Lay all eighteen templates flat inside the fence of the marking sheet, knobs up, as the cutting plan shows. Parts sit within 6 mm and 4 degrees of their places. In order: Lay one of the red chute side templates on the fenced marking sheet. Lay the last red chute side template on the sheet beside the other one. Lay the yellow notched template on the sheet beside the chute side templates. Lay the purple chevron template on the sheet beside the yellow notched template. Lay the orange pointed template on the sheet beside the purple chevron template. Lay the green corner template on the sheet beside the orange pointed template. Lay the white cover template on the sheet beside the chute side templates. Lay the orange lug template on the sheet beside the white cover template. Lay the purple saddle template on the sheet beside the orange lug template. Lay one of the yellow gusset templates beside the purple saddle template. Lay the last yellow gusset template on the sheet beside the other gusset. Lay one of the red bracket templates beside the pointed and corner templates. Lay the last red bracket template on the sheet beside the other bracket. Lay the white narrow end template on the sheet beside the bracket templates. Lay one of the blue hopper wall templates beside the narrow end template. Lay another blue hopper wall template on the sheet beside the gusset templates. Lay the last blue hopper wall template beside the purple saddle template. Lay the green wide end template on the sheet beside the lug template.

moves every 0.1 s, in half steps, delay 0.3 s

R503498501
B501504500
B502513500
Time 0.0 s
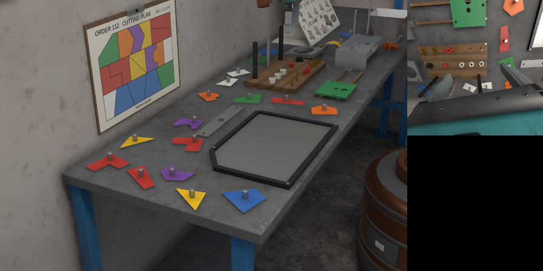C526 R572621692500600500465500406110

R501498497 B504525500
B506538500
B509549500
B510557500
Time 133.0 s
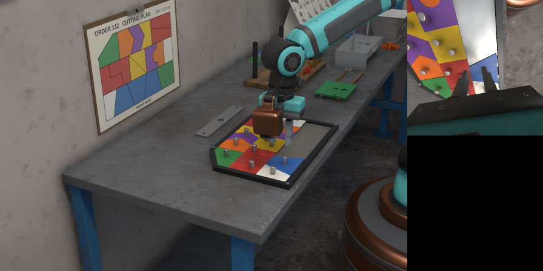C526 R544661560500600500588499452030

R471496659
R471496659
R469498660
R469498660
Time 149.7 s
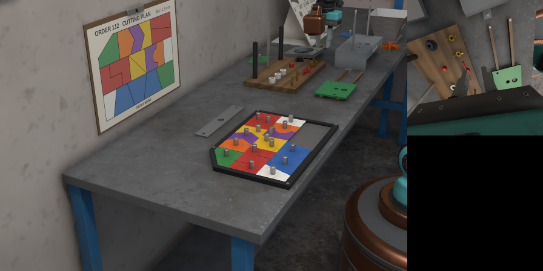C526 R607647722500600499582500443030

R578516662502502499500
R578516662
R578518662
R580518661
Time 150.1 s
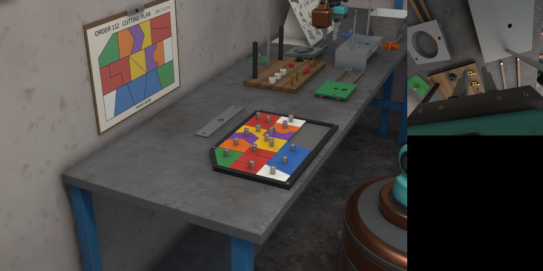C526 R619649751500600499582500443030

R580518661
R580516661
R578516662
R578518662
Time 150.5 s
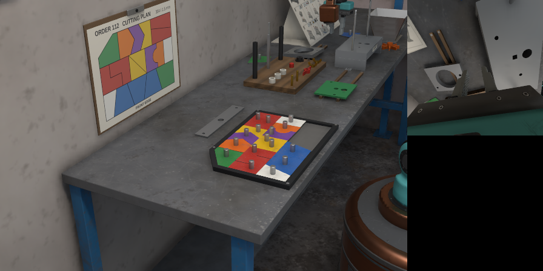C526 R633652780500600499582500442030

R578518662
R577520661502502499500
R577520658
R571520645
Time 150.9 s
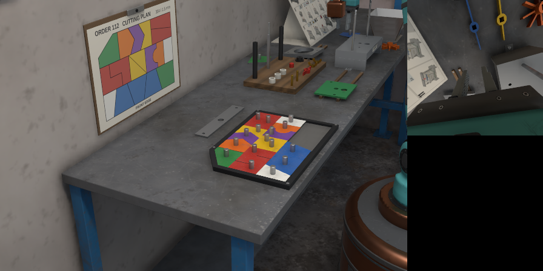C526 R648655813500600499582500442030

R564520631
R551520606
R539520585
R527518557
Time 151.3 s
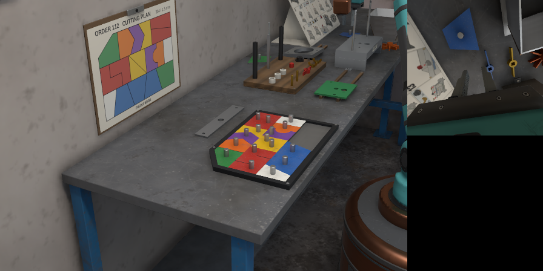C526 R661659839500600499581500442030

R519516538
R511510519
hold
hold
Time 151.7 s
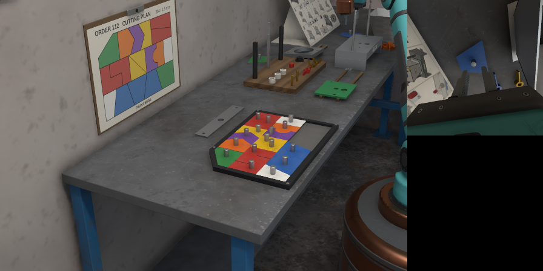C526 R666662851500600499581499442030

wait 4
R499496496
hold
hold
hold
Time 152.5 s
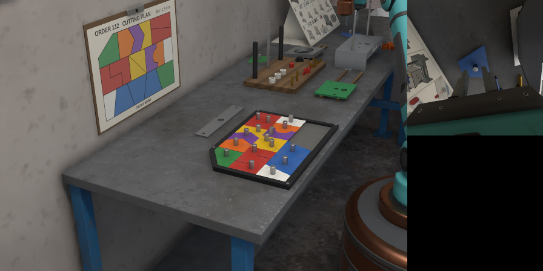C526 R667663853500600500581500442030

R499514496
R499532496
R499546496
R501546497
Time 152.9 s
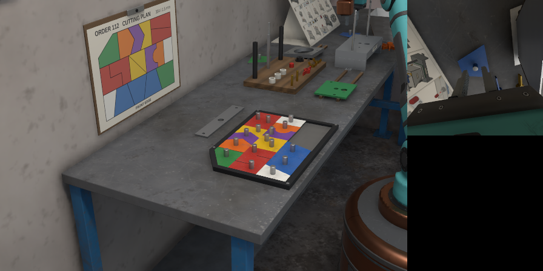C526 R666663853500600500581500442030

R501532497
R501518497
hold
hold
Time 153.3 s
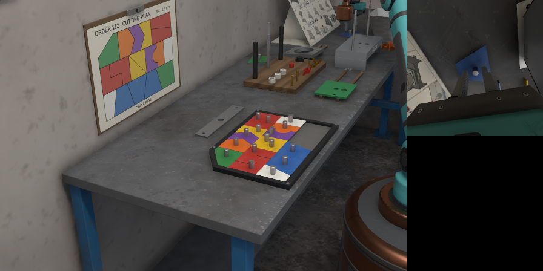C526 R666670852500600500581500442030

hold
R501496497500500500470
hold
hold
hold
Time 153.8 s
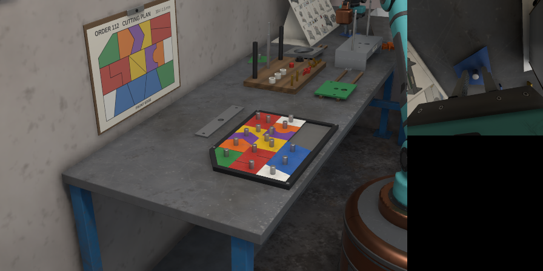C526 R666673852500600500581500442030

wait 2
R502486499
R502470499
R501452497
R501440497
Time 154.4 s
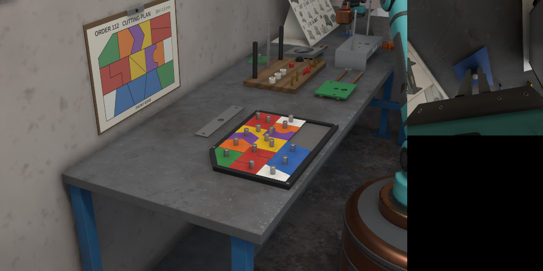C526 R666673852500600500581500442013

R501448497
R502466499
hold
hold
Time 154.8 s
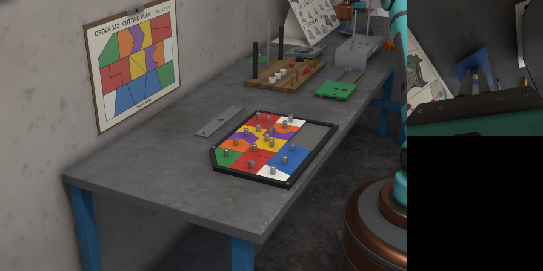C526 R666667852500600500581500442013

R501496497
hold
R497490492
R492478481
R479466456
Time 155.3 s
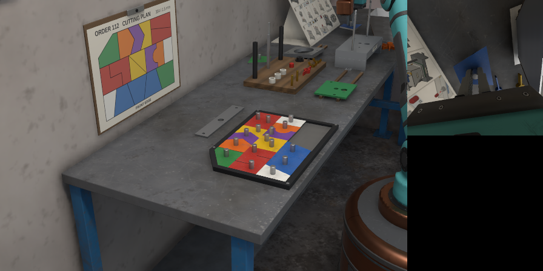C526 R666663852500600500581499442013

R463458418
R447454388
R438456368
R435464363501498502500
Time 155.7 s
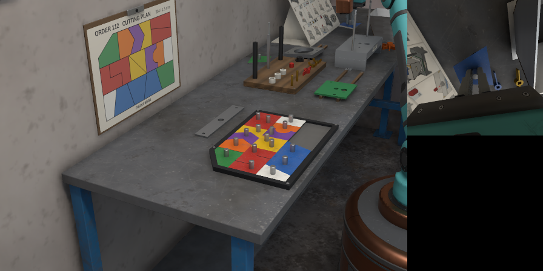C526 R664660848500600500581499442013

R434470361
R432472360498498501500
R431472358
R431472358
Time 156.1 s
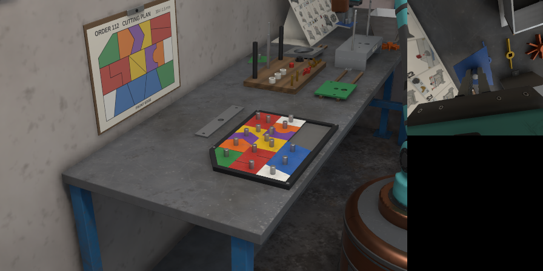C526 R653653825500600501582500442013

R434472358
R434474358
R436478357498498501500
R437480356
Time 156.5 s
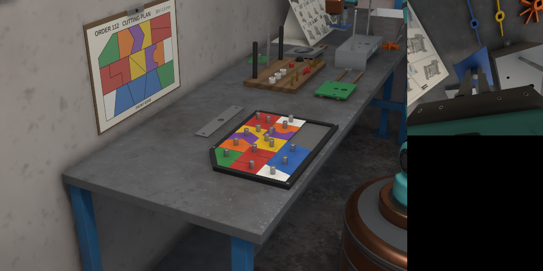C526 R641649800500600500582500443013

R437484356
R439486355
R441490354
R444492352500498500500
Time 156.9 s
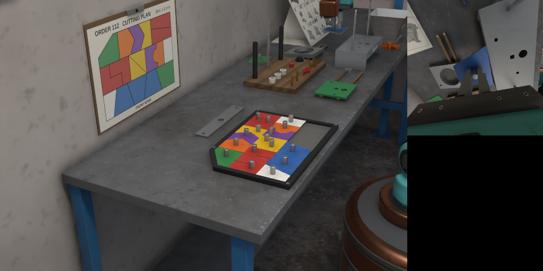C526 R630646775500600500582500443013

R446494350
R446498350
R448500351
R450504350
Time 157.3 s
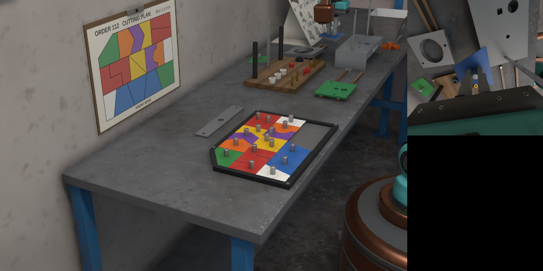C526 R619645749501600500583500444013

R452506349499498503500
R452506349
R453508350
R453508350
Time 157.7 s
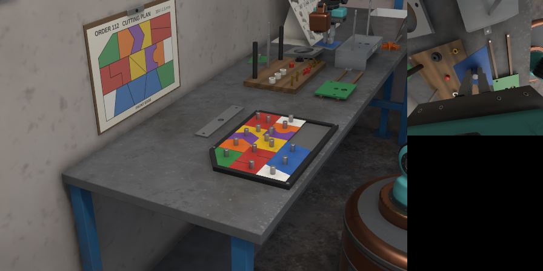C526 R610646722501600501583500444013

R453508350
R452508349498498501500
R452508349
R451508352
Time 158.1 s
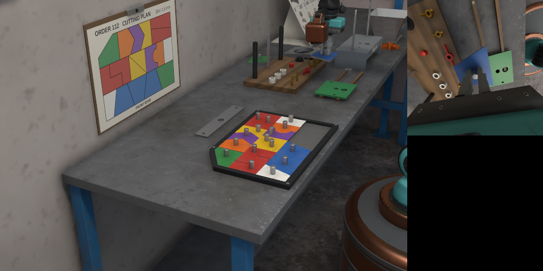C526 R602648696500600501583500445013

R453508355
R455508356
R455508361497498502500
R456508363
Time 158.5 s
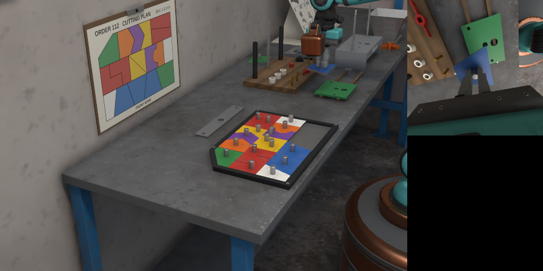C526 R593650666501600501584500445013

R456506363
R455506361
R454508359
R453508358
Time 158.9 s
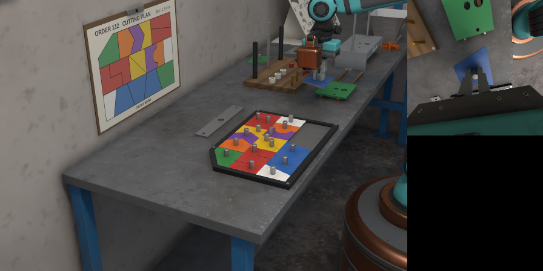C526 R587652644500600501584500446013

R453510355497498499500
R451510352
R451512352
R452514353
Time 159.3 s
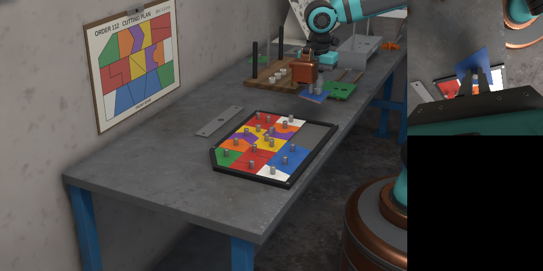C526 R579654619500600501584501446013

R458518369
R465522386
R474528421
R483534451498498501500
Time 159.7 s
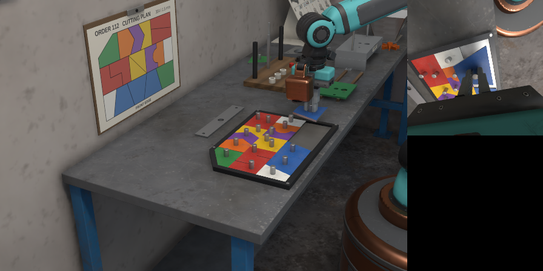C526 R571657594501600501584500447013

R491536477
R496532491
R501520497
hold
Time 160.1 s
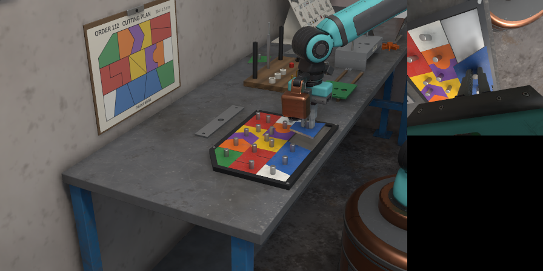C526 R567663580500600500585500447013

hold
hold
hold
hold
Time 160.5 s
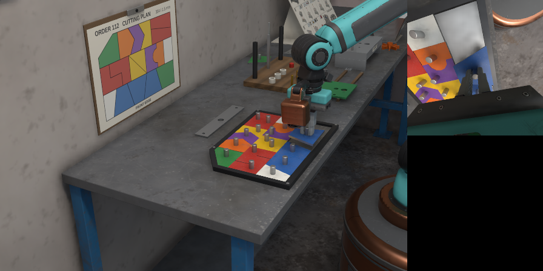C526 R567667580500600500585500447013

hold
R501498502
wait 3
R501508502
R501516502
R501522502
R501518502
R500512500
R499506498
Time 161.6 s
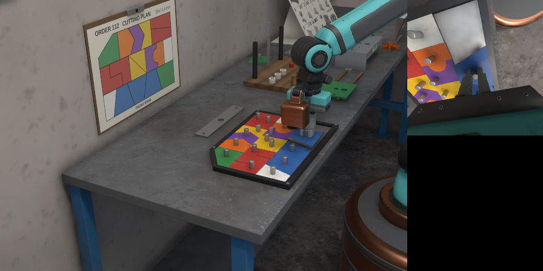C526 R567669580500600500585500447013

hold
hold
hold
R500498500500500500517
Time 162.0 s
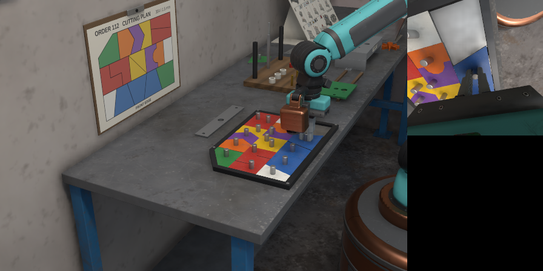C526 R566672580500600500585500447013

hold
hold
hold
R503494501
R503480501
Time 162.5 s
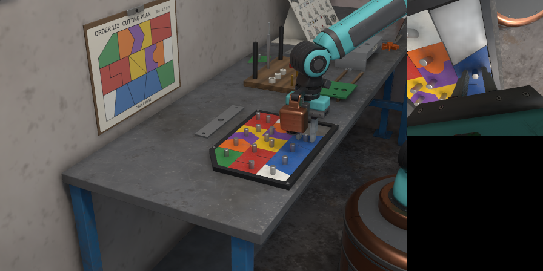C526 R566672580500600500585500447030

R502464503
R495452518
R484448540
R467452579
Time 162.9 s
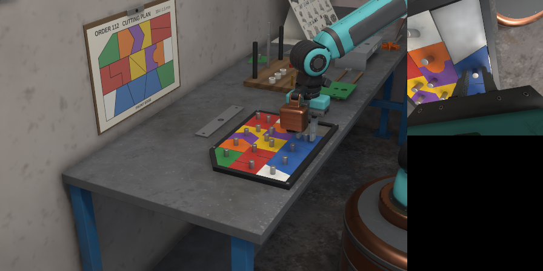C526 R566670580500600500585500447030

R451458612
R443470636
R437478645
R437484648
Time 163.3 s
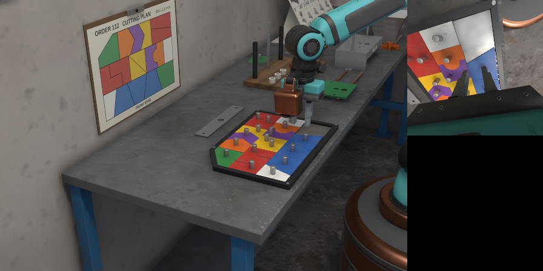C526 R562661589500600500585500447030

R437486648
R437488648
R438490650
R436490651
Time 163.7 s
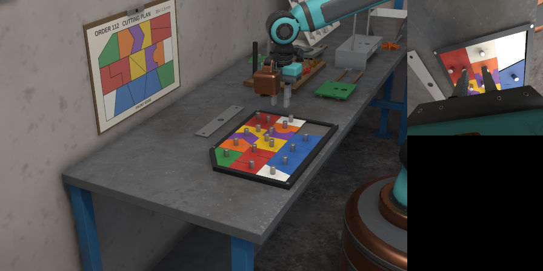C526 R549657617500600499585499447030

R436490651
R435490649
R437490648503498501500
R438490650
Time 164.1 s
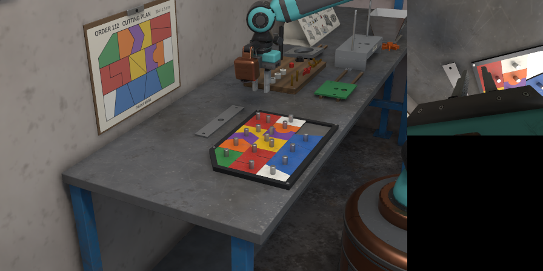C526 R539656640500600499585499447030

R443492651
R451494655
R462496657
R479496660
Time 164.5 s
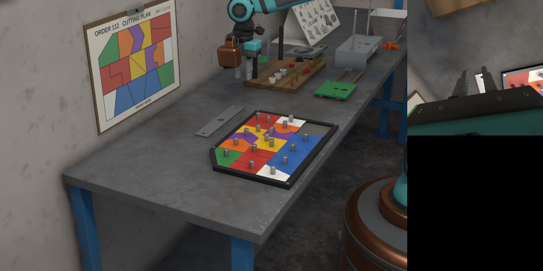C526 R527654666500600499585499448030

R492498661
R511502660
R524504658
R541506654
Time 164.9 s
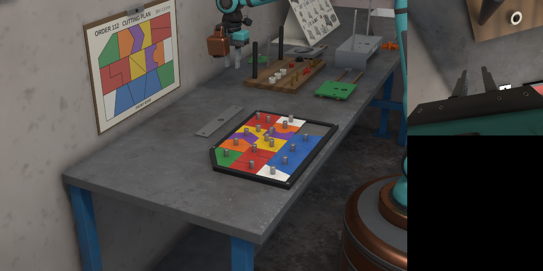C526 R520654694500600499585499448030

R553508651
R567510646503498501500
R576514642
R583514637
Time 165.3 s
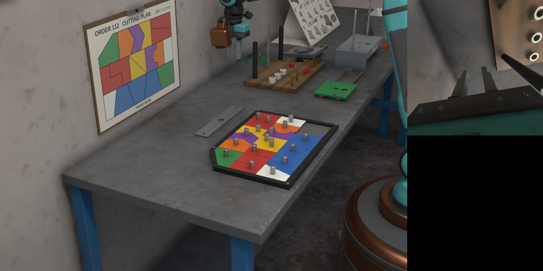C526 R525655722500600499585500448030

R585514634
R579518625
R574518614
R560518595
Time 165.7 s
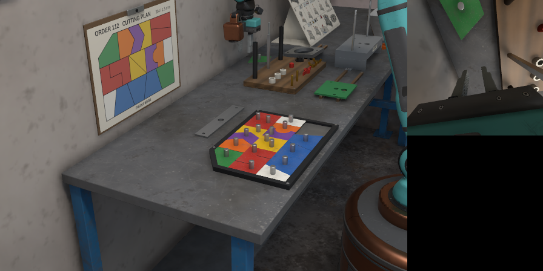C526 R537657747500600500586500449030

R548516574
R534514549
R522516531
R513510515
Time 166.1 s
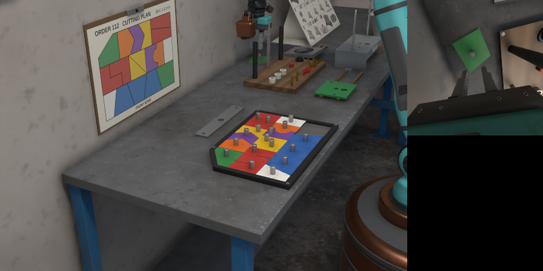C526 R549661767500600500586500449030

hold
R502498499500500500500
hold
hold
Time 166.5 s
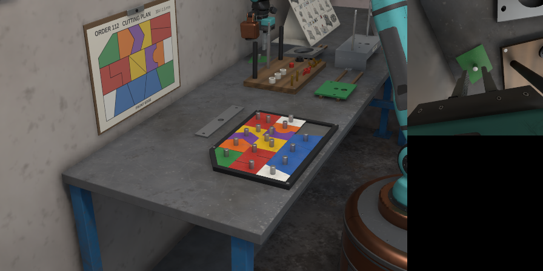C526 R553663773500600500586500449030

hold
R501496497
R499496496
R498494494
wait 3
R501514497
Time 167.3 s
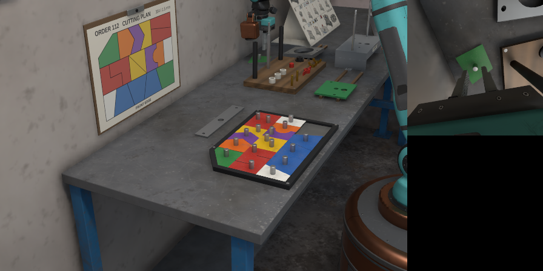C526 R553663773500600500586500449030

R499532498
R499546498
R499546498
R501534497
